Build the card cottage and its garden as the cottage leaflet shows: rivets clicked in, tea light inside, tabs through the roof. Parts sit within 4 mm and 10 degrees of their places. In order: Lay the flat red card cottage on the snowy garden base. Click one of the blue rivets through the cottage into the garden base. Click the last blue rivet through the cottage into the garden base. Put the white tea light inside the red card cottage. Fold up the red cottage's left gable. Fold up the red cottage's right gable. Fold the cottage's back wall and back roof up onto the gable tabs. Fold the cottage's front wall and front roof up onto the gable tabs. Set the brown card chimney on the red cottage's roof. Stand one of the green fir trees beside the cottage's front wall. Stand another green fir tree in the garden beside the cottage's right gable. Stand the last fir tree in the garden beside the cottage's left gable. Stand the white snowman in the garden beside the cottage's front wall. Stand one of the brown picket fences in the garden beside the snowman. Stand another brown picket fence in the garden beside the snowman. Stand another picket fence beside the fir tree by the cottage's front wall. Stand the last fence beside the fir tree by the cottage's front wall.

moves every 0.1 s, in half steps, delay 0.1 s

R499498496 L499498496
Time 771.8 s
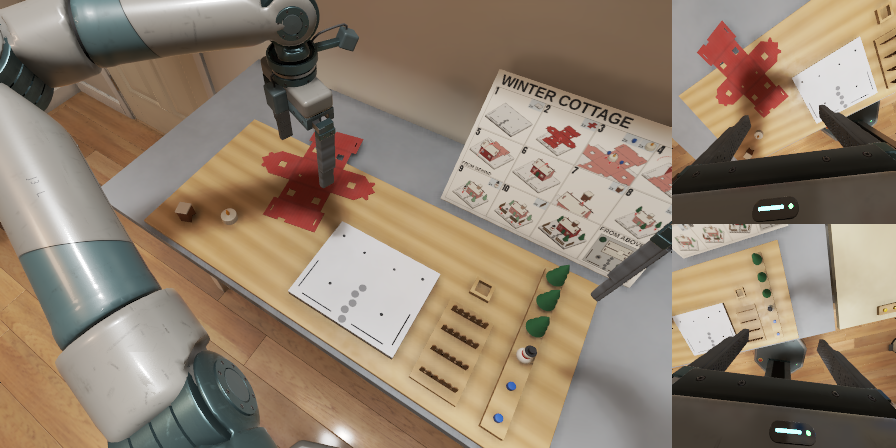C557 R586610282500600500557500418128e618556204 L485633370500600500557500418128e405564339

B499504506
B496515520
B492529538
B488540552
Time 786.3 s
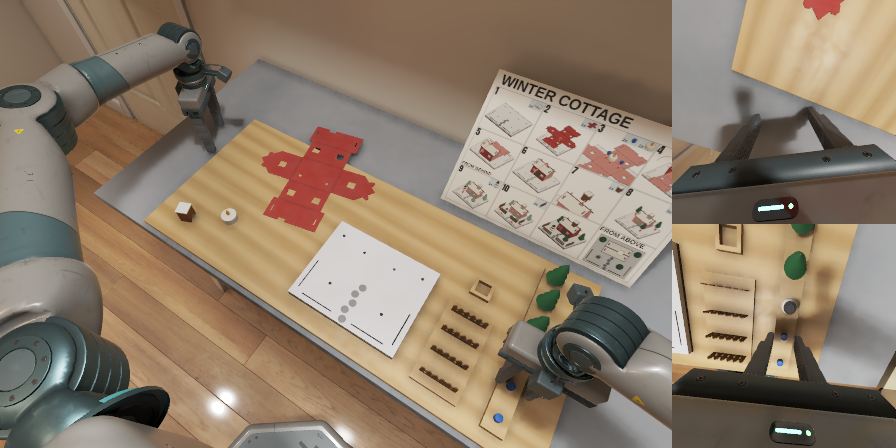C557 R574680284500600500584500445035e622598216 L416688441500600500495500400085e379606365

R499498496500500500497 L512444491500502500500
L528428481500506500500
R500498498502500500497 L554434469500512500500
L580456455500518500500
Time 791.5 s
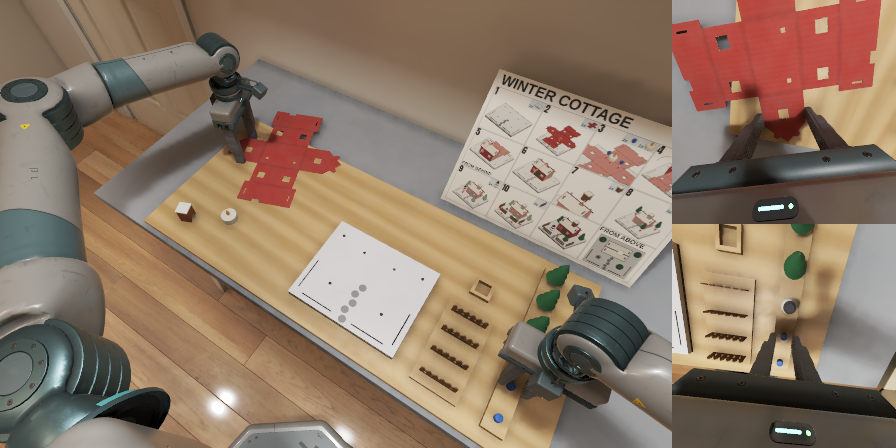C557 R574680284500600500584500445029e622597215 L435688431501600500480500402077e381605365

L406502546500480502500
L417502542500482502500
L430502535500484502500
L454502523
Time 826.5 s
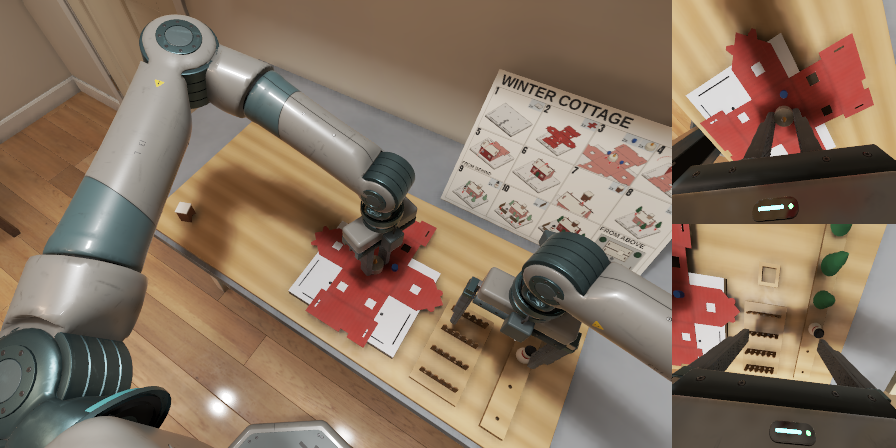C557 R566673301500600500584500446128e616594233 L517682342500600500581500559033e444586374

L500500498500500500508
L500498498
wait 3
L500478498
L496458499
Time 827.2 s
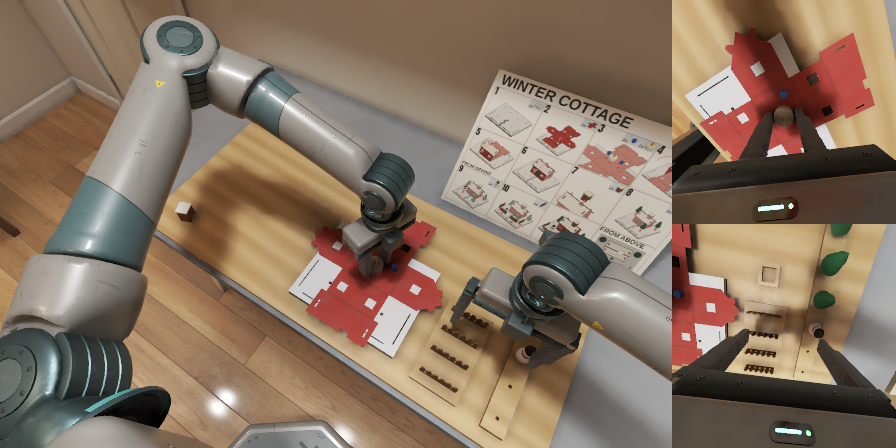C557 R566673301500600500584500446128e616594233 L517682342500600500581500559041e444586374

L487442505498496499500
L471440515495492497500
L446458531490484492500
L423478547487476489500
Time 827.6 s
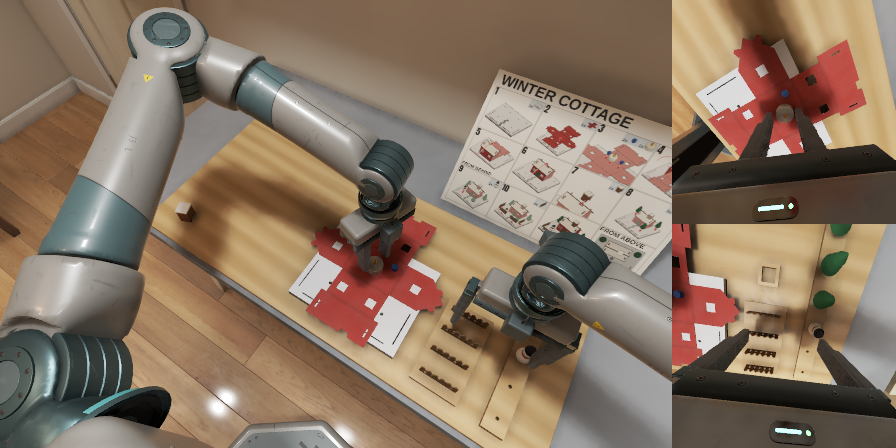C557 R566673301500600500584500446128e616594233 L515674343501600499579500561041e436583374

L405496559484470485500e338530501
L396504565482466484517e323536490
L393508568483464481500
L398510563483466481500
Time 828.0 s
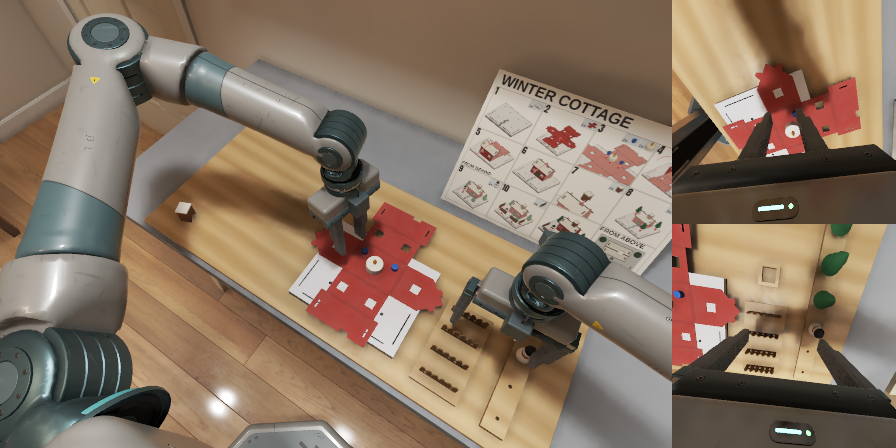C557 R566673301500600500584500446128e616595233 L501673353510599491568500573058e409588373

L412512553488470484500
L433512540491478488500
L460510524
L480504511
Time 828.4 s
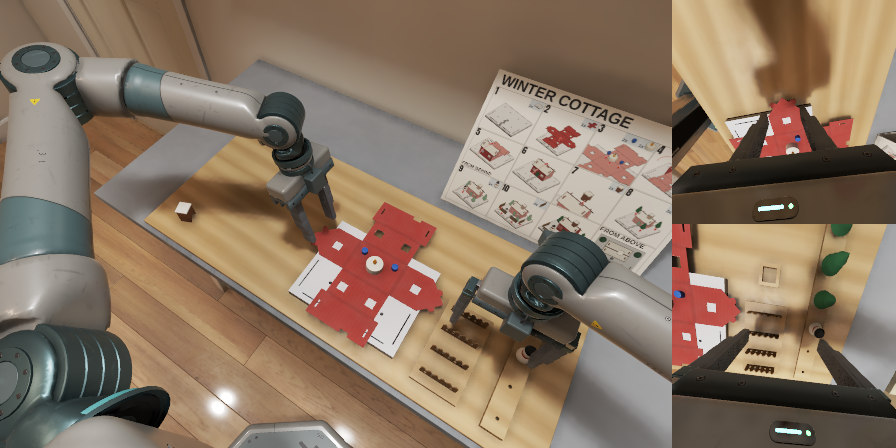C557 R566673301500600500584500446128e616595233 L488675361521597486556500583058e389594368

hold
L498498500500498500500
L500498498
hold
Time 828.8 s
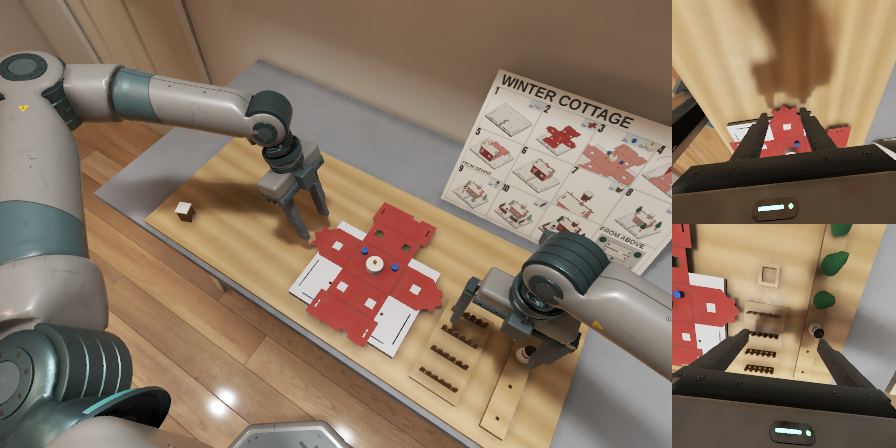C557 R566673301500600500584500446128e616595233 L486676363522597486555500584058e388595368

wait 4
L501498498
hold
hold
R500482498 L507514494
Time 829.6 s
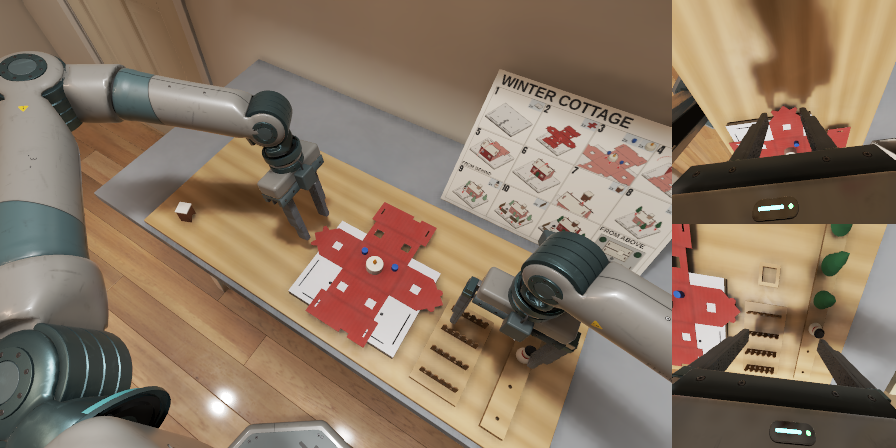C557 R566673301500600500584500446128e616595233 L486676363522597486554500584058e388595368

R494468501502502501500 L510530491
R474468512507502504500e492480510 L514542489
R447482527512502507500 L514546489
R412498545519500510500 L514542489e525508511
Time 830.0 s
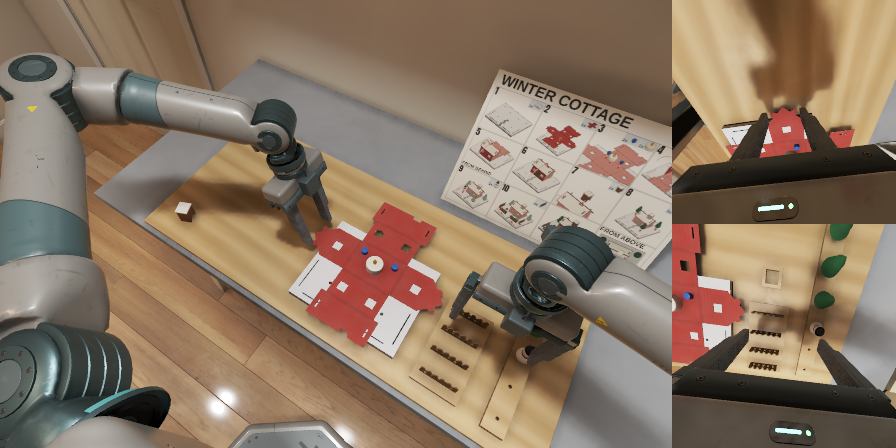C557 R563669303499600503583503445128e615592234 L488682361522597486554500584058e391597369

R386508559524500513500 L510536491
R370512567528502516500 L510522491
R366514568529502518500 L508508492
R383510560526502516500 L506492492
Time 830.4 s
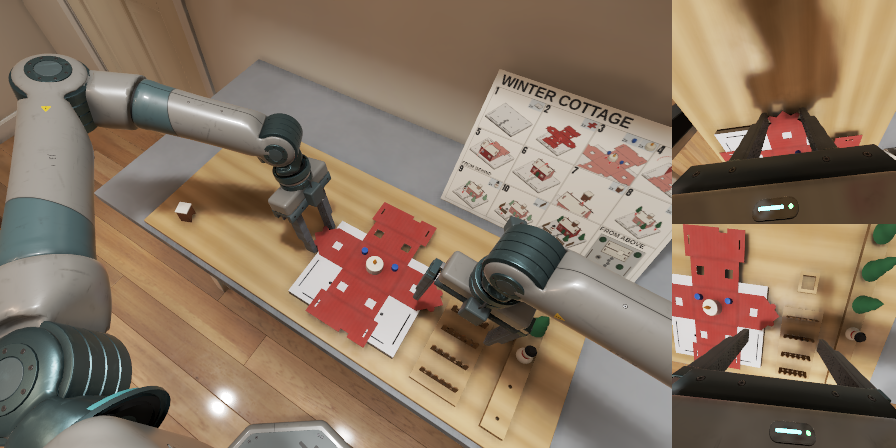C557 R544671314492598516582516446128e610596244 L490687360522597486554500584058e393597370

R406508546522502513500 L504480493
R439504529514500509500 L505472495
L507466494
L510462491
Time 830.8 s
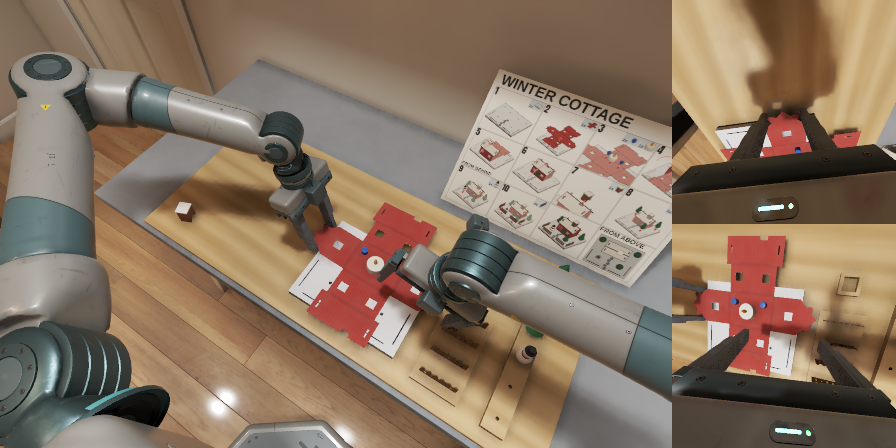C557 R532672320487596525581525447128e607600250 L490683360522597486554500584059e393596370

R498498499502500501500 L517458486
L528452479
L539450473
L550454466
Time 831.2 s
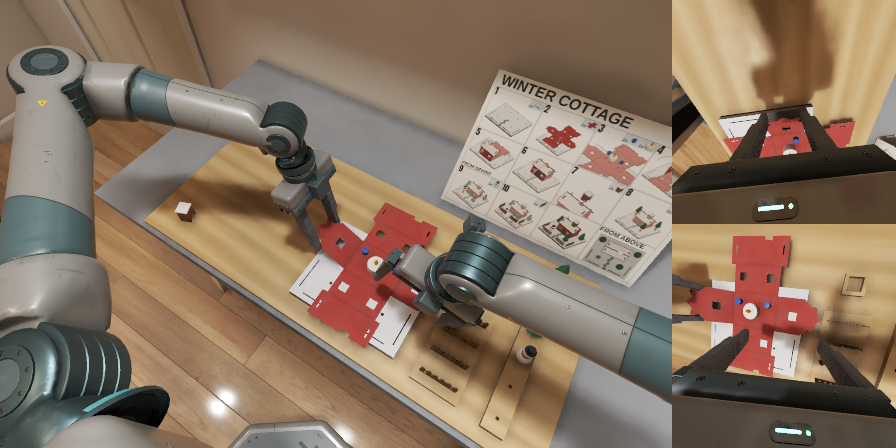C557 R532672320486596526581526447128e607601250 L494676358522597486554500584059e396594371

L556460460e563474514
L562472457e569472515
L564482456
R500498498 L560496457
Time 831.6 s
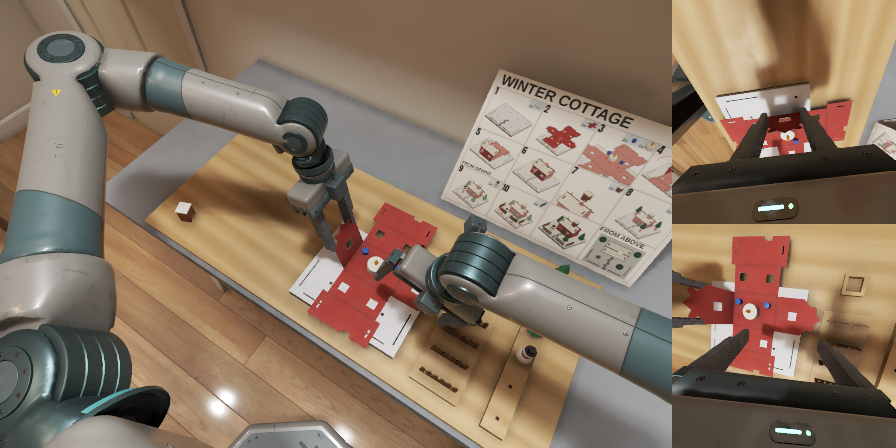C557 R532672320486596526581526447128e607600250 L503672352522597486554500584058e406589373

L553506463
L537508473
L521506485500500498537
L508500492
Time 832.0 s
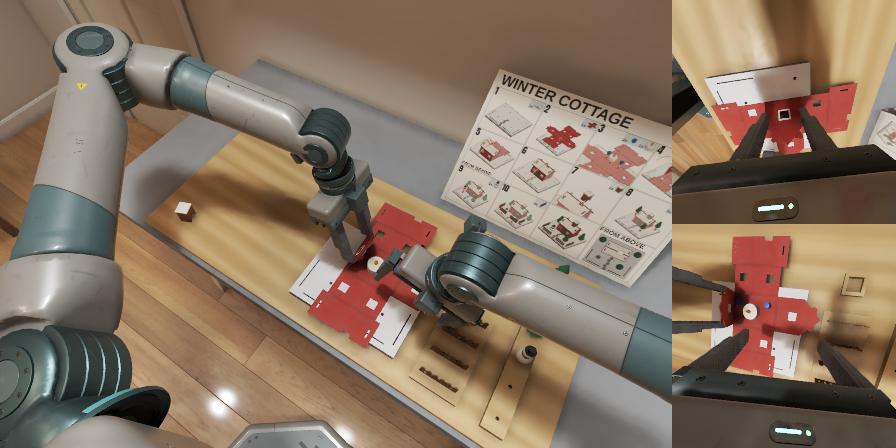C557 R532672320486596526581526447128e607600250 L510673347522597486554500584060e414589374

hold
hold
L501494498
L503476497
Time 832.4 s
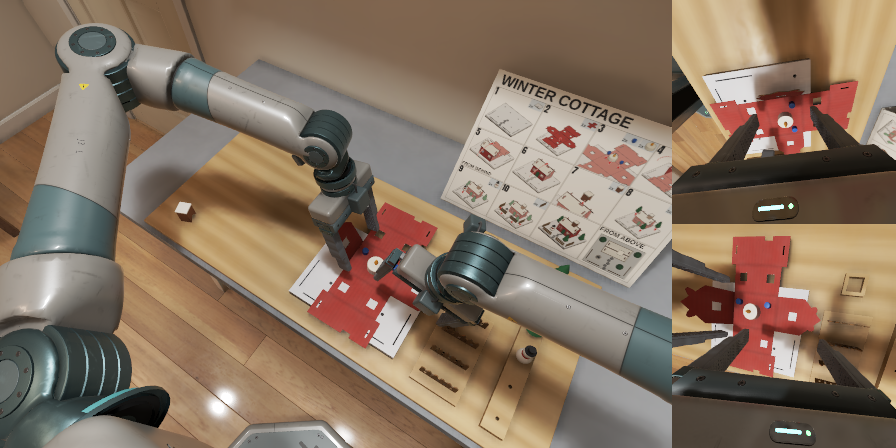C557 R532672320486596526581526447128e607600250 L510673347522596486554500584095e414589374

L505454497500502500500
L514428499500506500500
L526414506500514500500e525458494
L540432522500536500500
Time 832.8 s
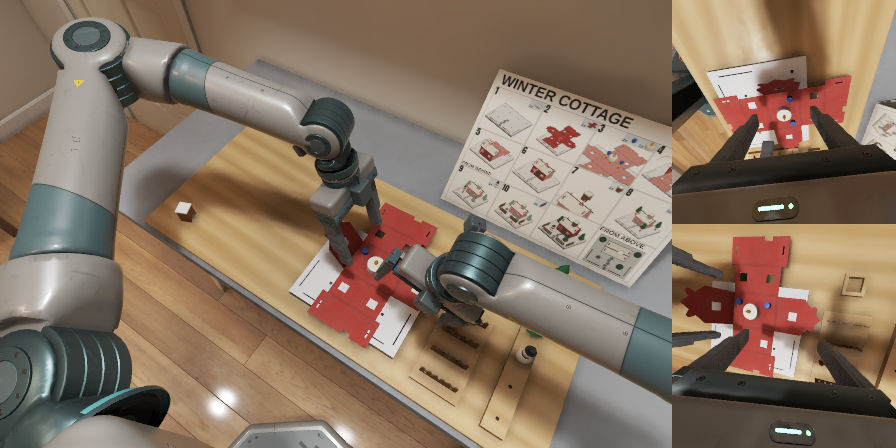C557 R532672320486596526581526447128e607600250 L512664348522596485556500583095e415585374

L554460537502558500500
L563490549502574500500
L566506556502580500500
L567516560501582498500
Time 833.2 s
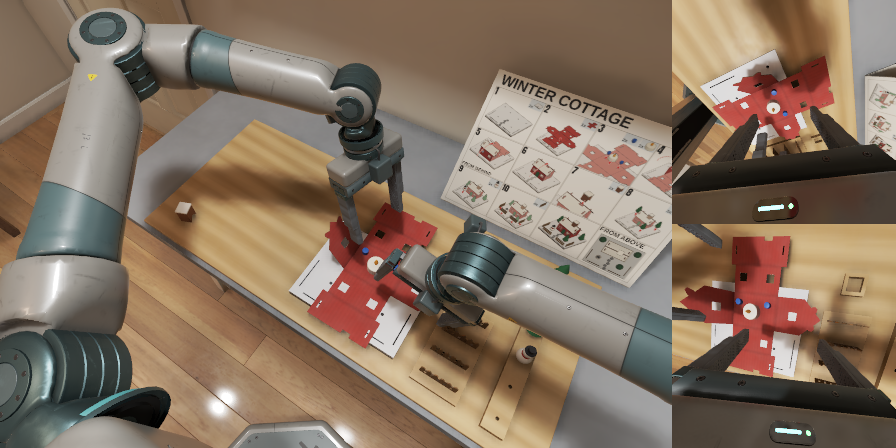C557 R532672320486596526581526447128e607601250 L521660355516597479581499558095e426585374

L565522561501584498500
L563530561501584498500e615536498
L559538560501584498474e619536493
L555546559502584500500
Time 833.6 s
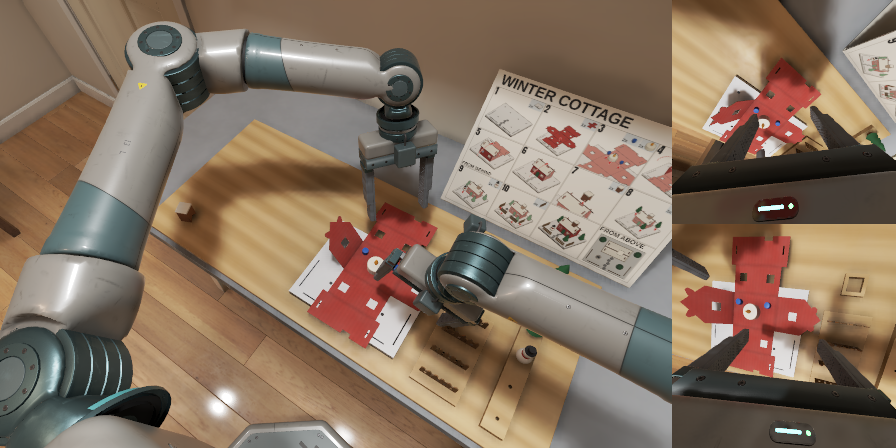C557 R532672320486596526581526447128e607600250 L531664365506596474599499517094e442590374

L548554557502584500500
L546562555504584501500
L541566554504582501500
L536562549504574501500
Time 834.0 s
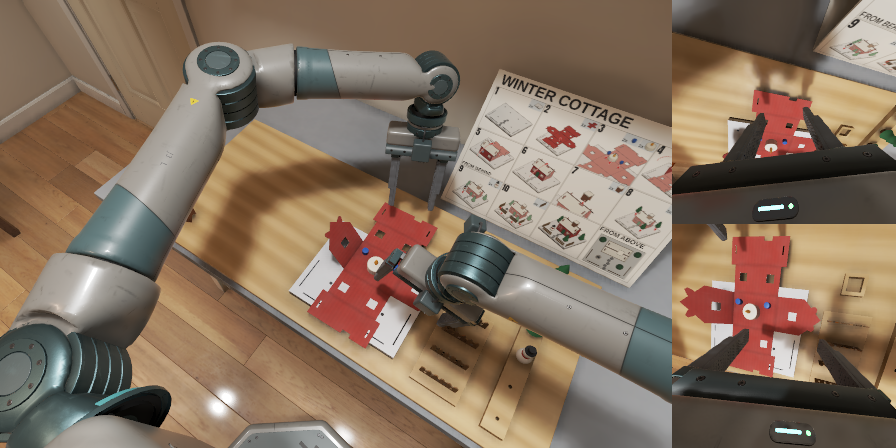C557 R532672320486596526581526447128e607600250 L539673374494596474596499471069e460597371

L528552541502562501500
L517534527502542501500
hold
hold
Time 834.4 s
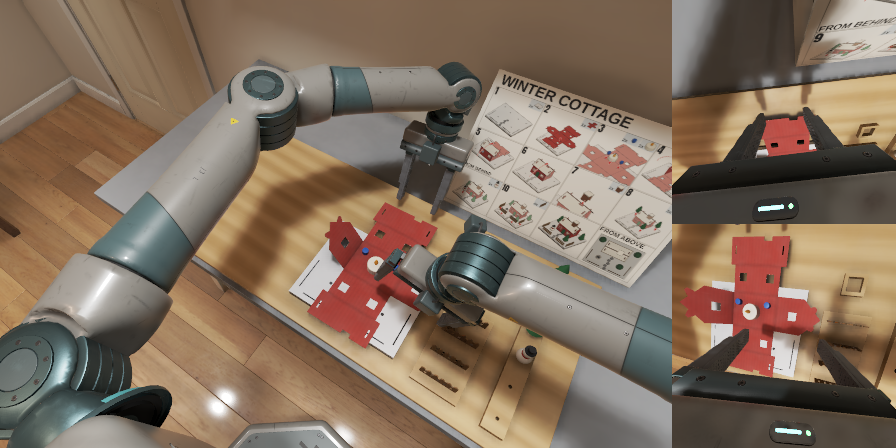C557 R532672320486596526581526447128e607600250 L543680379486596477584499446069e471603367

L500500500
hold
hold
hold
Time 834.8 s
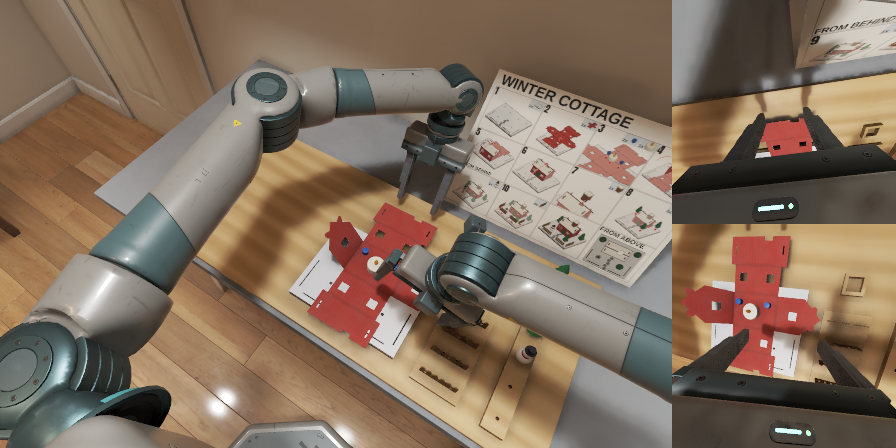C557 R532672320486596526581526447128e607600250 L543681380486596478584500445069e472603367

hold
hold
R498500499
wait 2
R489512507
R478526513
R470540519500498498500
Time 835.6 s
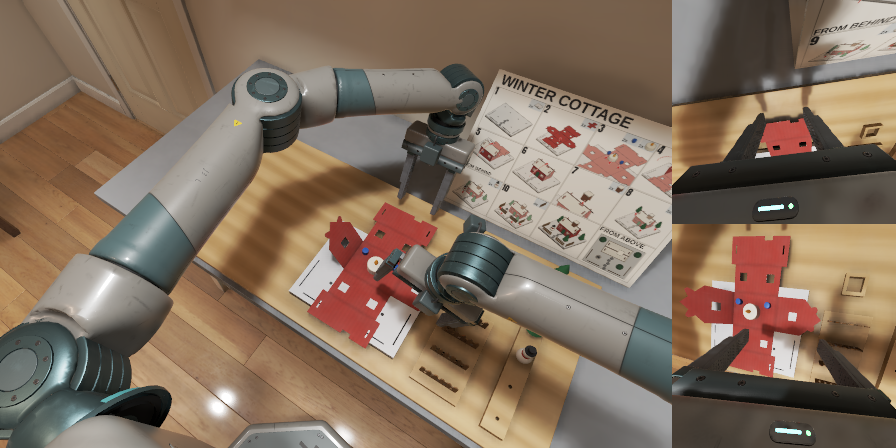C557 R531673321486596526581526447128e606602251 L543680379486597478584500445069e472603367

R468546520
R473544517
R480538513
R485524508
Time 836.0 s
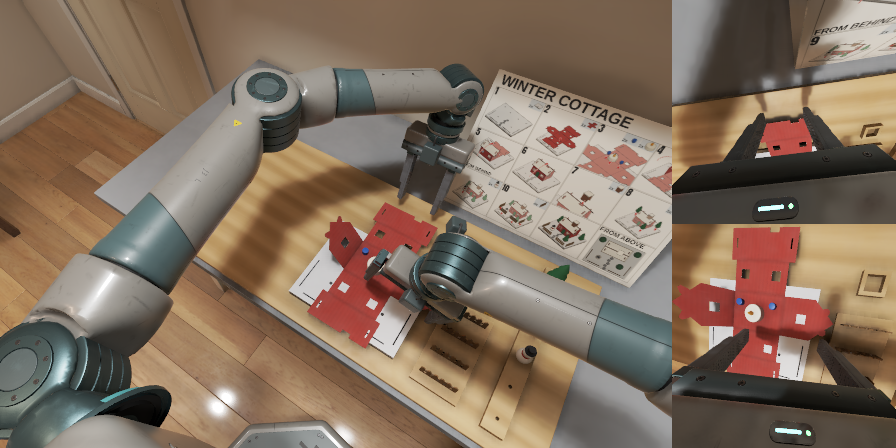C557 R527680324486596525582525448128e602606256 L543681380486597478584500445069e472603367

R489510505
R492492502
R496482501502500500500
R496472501504500499500
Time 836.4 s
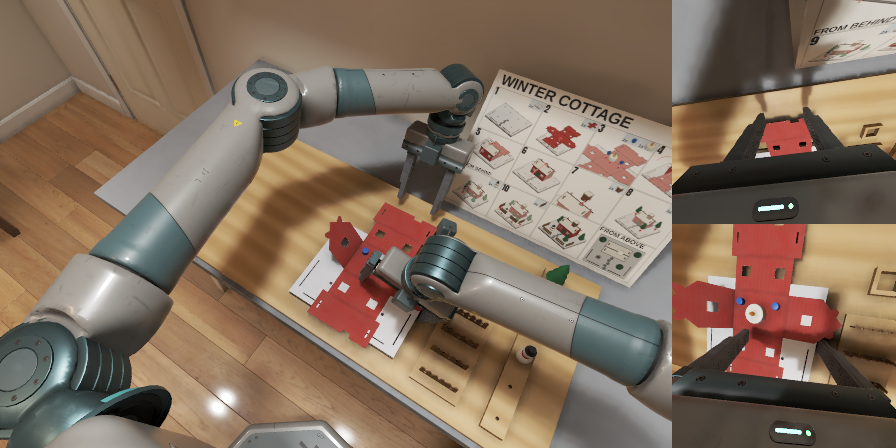C557 R525682325487596525582525448128e601607258 L543680380486597478584500445069e472603367

R494466501507502496500e499474502
R487460505513504493500
R478454511518504490500
R463454519524506486500
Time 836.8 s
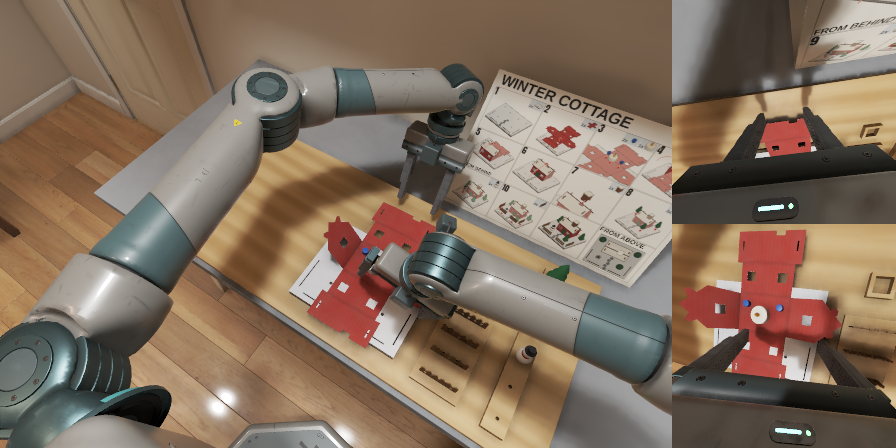C557 R524677326489595529582525448128e600602259 L543680379486597478584500446069e472603367

R451454528525506486500
R440464532520506487500
R432474536
R432488536
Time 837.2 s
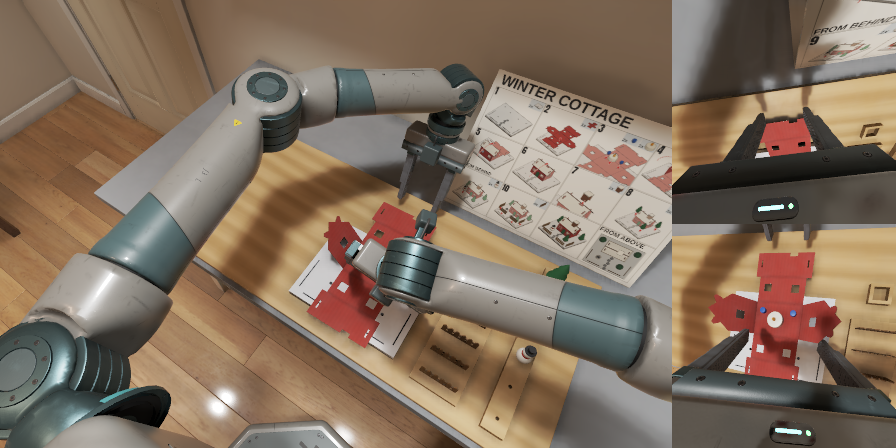C557 R517670330497591540582525448128e592598267 L543680380486597478584500446069e472603367

R434496536
R444504532499500496500
R453508525496500491500
R467514518490500482500
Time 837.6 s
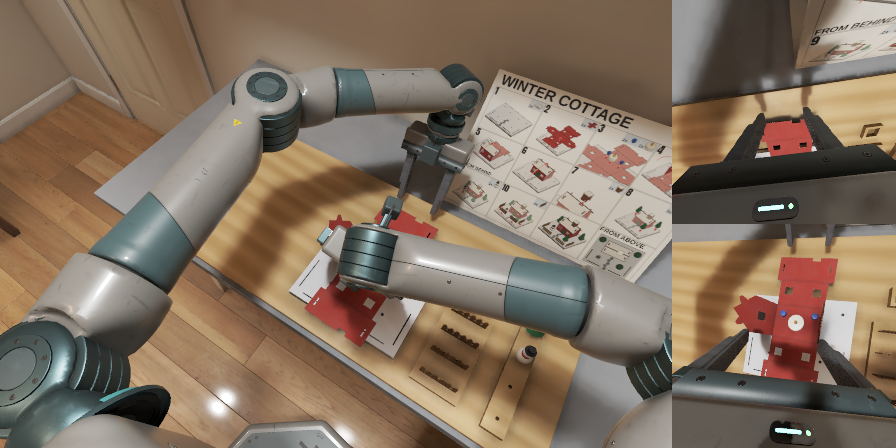C557 R507670336499591541582524448128e583598275 L543681380486597478584500445069e472603367

R480518511486500475500
R491522504483500469500
R500522500480500468500
R512516497484500475500
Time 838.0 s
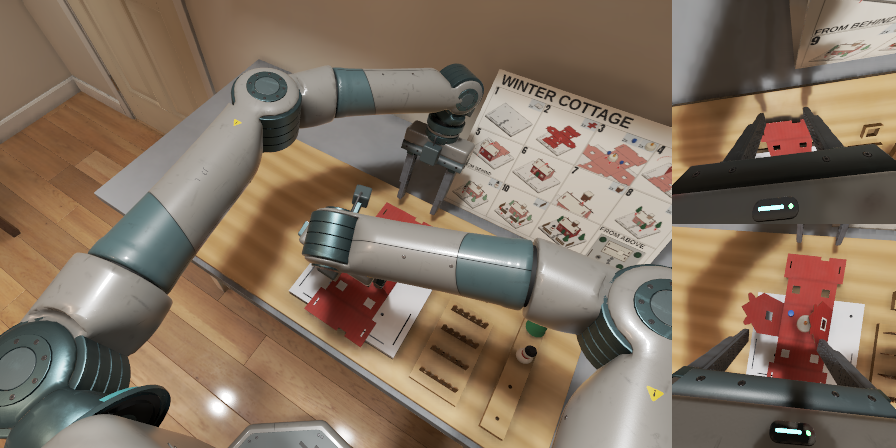C557 R504673338512594533584508447128e570595283 L543681380486597478584500445069e472603367

R525508494
R539498491
R547492489502500500500
R549488489
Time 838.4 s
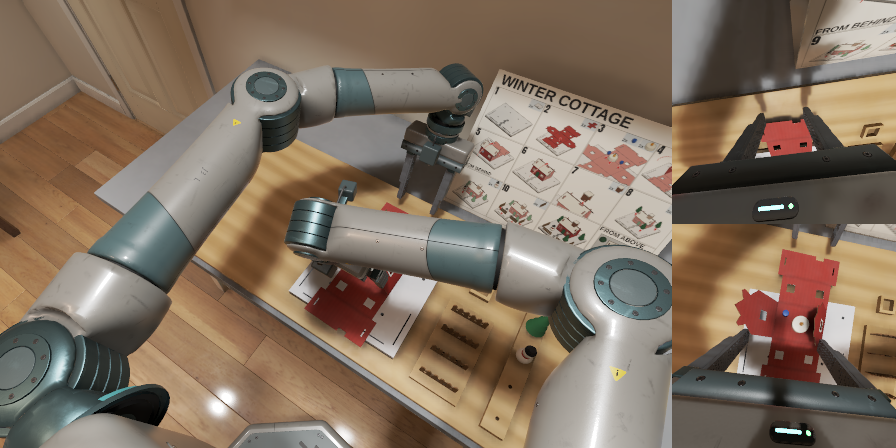C557 R508675338520594528584498446128e570593283 L543681380486597478584500446069e472603367

R545488490
R531490491500500502500
hold
hold
